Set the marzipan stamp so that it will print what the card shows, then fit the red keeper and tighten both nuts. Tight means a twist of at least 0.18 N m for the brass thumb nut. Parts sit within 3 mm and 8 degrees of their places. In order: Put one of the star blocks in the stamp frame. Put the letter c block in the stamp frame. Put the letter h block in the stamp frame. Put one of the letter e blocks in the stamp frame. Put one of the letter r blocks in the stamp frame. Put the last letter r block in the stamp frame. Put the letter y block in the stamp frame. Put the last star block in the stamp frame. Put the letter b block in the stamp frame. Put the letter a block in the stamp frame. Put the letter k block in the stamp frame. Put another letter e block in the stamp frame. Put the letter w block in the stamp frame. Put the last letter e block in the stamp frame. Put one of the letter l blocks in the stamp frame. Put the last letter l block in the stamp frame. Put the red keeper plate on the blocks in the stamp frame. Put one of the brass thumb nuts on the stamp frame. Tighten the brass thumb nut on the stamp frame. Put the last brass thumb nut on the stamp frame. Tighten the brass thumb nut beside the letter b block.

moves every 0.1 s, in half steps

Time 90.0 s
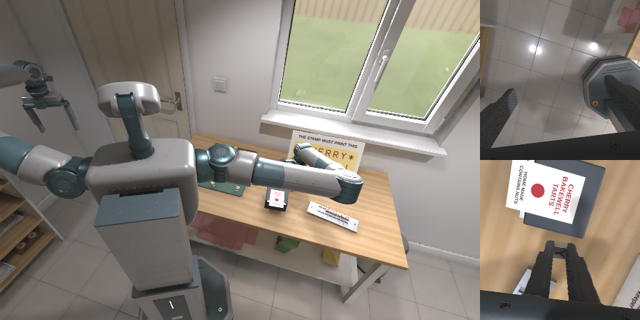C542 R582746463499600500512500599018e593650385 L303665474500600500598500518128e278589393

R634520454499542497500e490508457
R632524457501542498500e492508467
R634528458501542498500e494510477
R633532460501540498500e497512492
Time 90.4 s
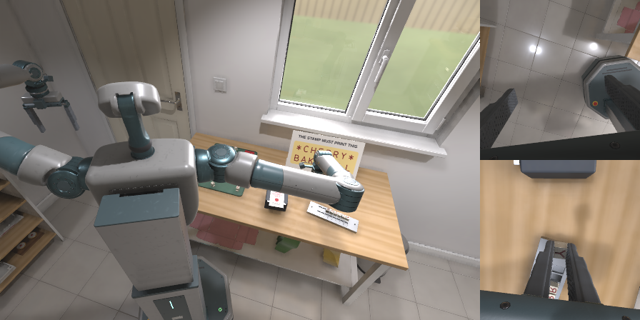C542 R605751456499600500536500593018e592652378 L303665474500600500598500518128e278589393

R627538462499532497500e501512507
R618546466499520497500e503514520
R591550475e503518524
R559548485
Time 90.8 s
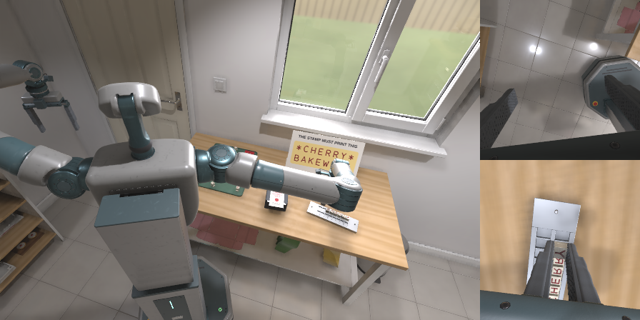C542 R622758451499600500547501588018e592655381 L303665474500600500598500518128e278589393

R529538492
R509520496501500498500
hold
hold
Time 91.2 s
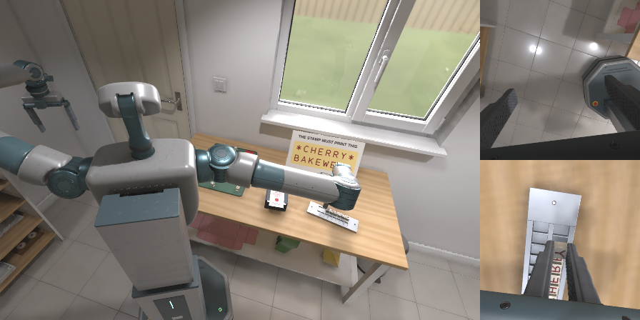C542 R626763450500600500547500588018e592656383 L303665474500600500598500517128e278589393

hold
hold
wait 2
R496498498
hold
